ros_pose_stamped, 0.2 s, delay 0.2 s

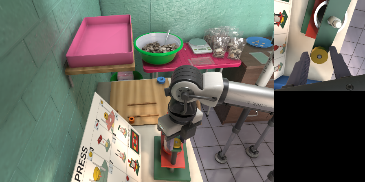R 754 164 201, 0 0 -100, -97 -24 0, 37. Base. Camera 919 444 678, -15 -74 -65, -97 23 -5
pose: {position: {x: 0.7541, y: 0.1636, z: 0.2010}, orientation: {x: 0.788, y: -0.615, z: 0.000, w: 0.001}}
gripper: {position: 0.0368}
base: {forward: 0.0000, left: 0.0000, turn_left: 0.000}

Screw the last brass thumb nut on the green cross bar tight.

pose: {position: {x: 0.7541, y: 0.1632, z: 0.2017}, orientation: {x: 0.980, y: -0.197, z: 0.000, w: 0.000}}
base: {forward: 0.0002, left: 0.0002, turn_left: 0.000}
